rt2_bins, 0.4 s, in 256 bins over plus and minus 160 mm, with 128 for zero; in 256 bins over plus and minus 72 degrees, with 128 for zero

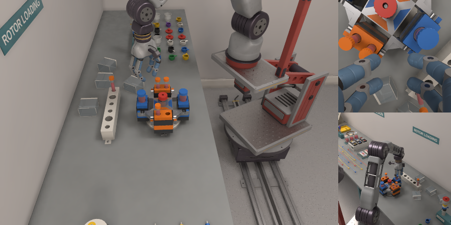R 837 47 194, -1 -1 -100, 97 23 -1, 34, tips 18 -25 147, 18 25 146, -18 25 146, -18 -25 147. Base. Camera 1158 858 785, -34 -65 -68, -89 46 0

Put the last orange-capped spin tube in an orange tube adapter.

0 178 71 129 129 127 105 186 128 128 128 128 128 128 128 128 128 128 128 128 128 128 128
